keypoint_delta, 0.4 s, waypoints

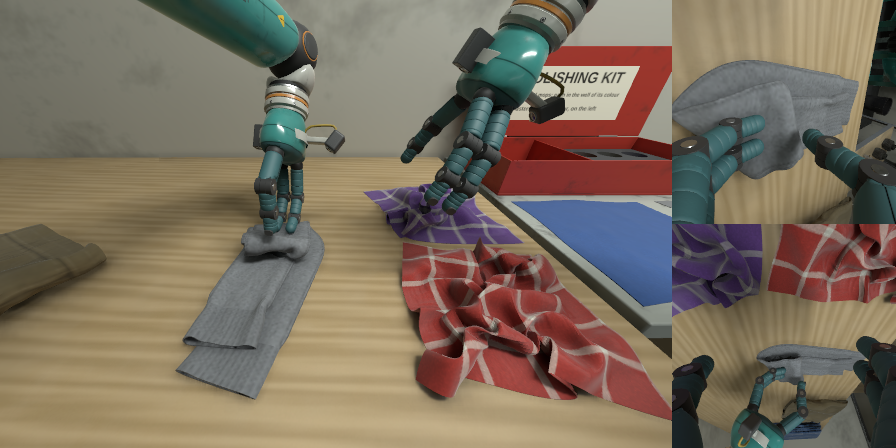R 110 107 286, -47 88 -1, 0 -1 -100, 125, tips 0 -72 146, 12 71 146, -12 71 147. L -80 179 280, -8 84 -54, -10 -55 -83, 33, tips 0 25 146, 12 -25 147, -12 -25 146. Base. Head 0 33. Camera 1055, 0 54 84, 100 0 0

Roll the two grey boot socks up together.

R500500500500500496500500505t500500499i500501500m500500500 L498506509508504508502489481t500493500i500508499m500508499 B500500500
